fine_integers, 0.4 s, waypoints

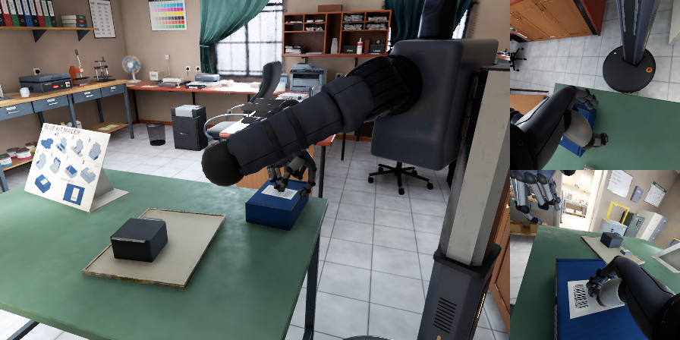R 475 33 911, -35 33 -88, 19 94 28, 0, tips 15 42 123, 24 51 126, 5 49 124, -10 42 60, -21 41 54. L 311 167 1007, 16 41 -90, 31 84 44, 59, tips 15 -10 125, 24 -84 125, 6 -84 125, -10 -40 66, -22 -39 59. Base. Camera -257 871 1425, 67 -64 -37, -70 -72 -1
47534,3253,91122,-1947,-27141,-4429,0,1515,4248,12340,2408,5071,12571,544,4922,12418,-985,4178,5981,-2123,4062,5430,31074,16740,100718,5163,29360,6833,5937,1454,-965,12452,2407,-8390,12540,626,-8412,12508,-1001,-4024,6580,-2152,-3880,5920,0,0,0

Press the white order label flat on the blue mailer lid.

50893,4603,91484,-1989,-27146,-4365,0,1478,4534,12302,2404,4929,12442,543,4894,12451,-994,4185,5959,-2104,4059,5388,30644,17663,101025,4380,29796,6716,5915,1461,-1037,12450,2404,-8410,12540,621,-8343,12505,-1007,-4020,6573,-2125,-3883,5923,-3,1,-3
